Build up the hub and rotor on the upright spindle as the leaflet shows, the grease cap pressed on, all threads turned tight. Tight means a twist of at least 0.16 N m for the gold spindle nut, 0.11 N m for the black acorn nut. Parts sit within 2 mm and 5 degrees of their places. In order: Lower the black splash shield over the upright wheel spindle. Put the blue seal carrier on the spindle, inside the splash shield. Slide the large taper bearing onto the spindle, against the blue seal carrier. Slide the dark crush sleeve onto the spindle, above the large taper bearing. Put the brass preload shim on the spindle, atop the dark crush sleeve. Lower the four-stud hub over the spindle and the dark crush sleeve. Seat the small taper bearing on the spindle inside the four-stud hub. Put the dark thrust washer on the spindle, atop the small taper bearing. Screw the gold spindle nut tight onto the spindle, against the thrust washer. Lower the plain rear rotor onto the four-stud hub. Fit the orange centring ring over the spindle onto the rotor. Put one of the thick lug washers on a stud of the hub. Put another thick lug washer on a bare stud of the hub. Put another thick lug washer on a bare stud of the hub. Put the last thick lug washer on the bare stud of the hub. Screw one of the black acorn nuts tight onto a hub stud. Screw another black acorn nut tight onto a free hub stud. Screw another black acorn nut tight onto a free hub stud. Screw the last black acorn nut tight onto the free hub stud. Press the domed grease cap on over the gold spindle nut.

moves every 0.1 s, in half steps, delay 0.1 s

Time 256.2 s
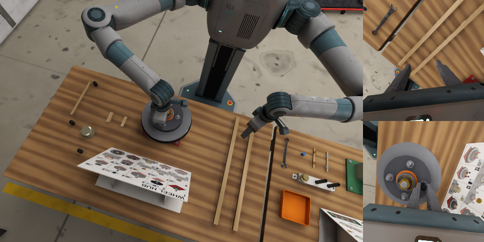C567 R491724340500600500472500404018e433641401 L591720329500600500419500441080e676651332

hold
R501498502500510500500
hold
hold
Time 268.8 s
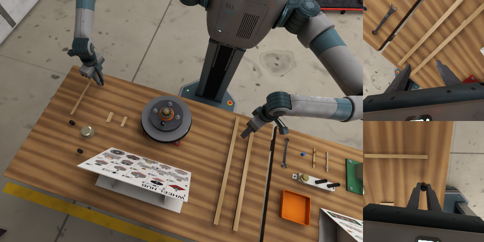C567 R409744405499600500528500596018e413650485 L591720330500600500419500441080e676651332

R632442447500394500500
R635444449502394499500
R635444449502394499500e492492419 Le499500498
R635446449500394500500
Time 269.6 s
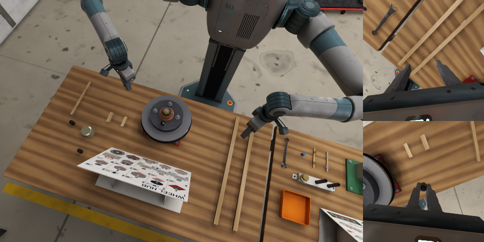C567 R447728388499600499429500570018e411649465 L591720329500600500419500441080e676651332

R637446448500394500500e519476364
R634448447500396500500e528476358
R636450446500396500500e535472355
R637454448500396500500
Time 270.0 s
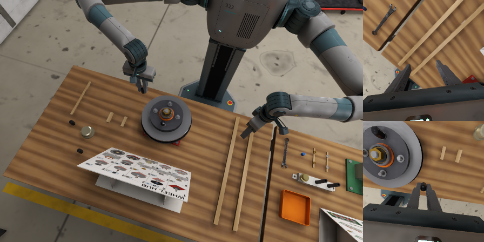C567 R470719379499600499401499513018e415645439 L591720329500600500419500441080e676651332

R633464449500394500500
R626478453500394500500
R605500460501398498500
R579522472499406498500
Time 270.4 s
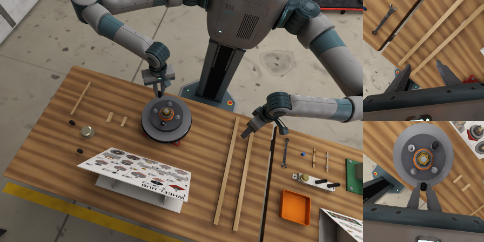C567 R488714371499600499407499464018e421642422 L591720329500600500419500441080e676651332

R549528483499426498500e527516450
R525522492
R510510499500478500500
hold
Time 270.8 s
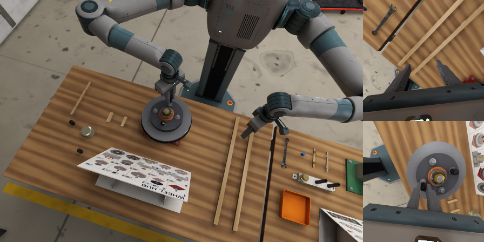C567 R498718367500600500431500428018e426644412 L591720329500600500419500441080e676651332

hold
hold
hold
R501506502498498501500
R499512502
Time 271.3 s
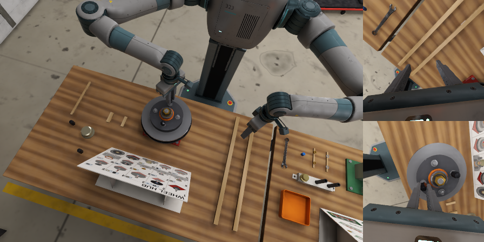C567 R499718367500600500433500426018e426644411 L591720329500600500419500441080e676651332

R499514502
R499514502500498500500
R501514502
R501516502
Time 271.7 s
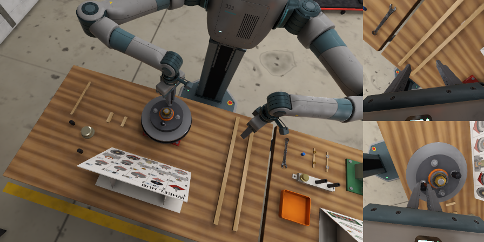C567 R498720367500600499434499425018e426646412 L591720329500600500419500441080e676651332

R501518502
R501518502
hold
hold
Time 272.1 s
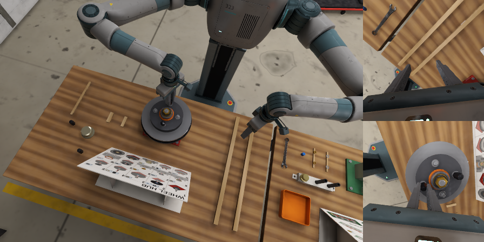C567 R499723367500600500434500425018e426647411 L591720329500600500419500441080e676651332

hold
hold
hold
R501502502498508501500
R501500502498546501500
